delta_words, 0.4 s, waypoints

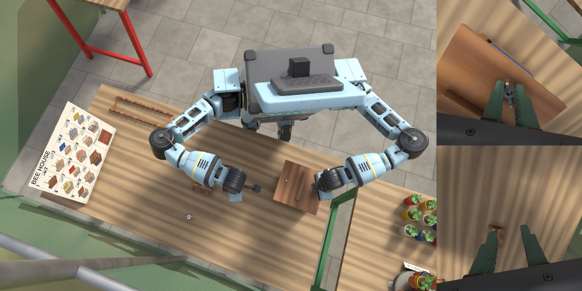R 24 1261 243, 0 100 0, 7 0 -100, 34. L 397 1375 267, -1 100 -1, 9 0 -100, 16. Base. Camera 1540, -3 94 33, 100 3 0

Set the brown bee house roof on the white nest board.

R right 0 tipaway 0 L down 6 cw 18 close 16 B500500500
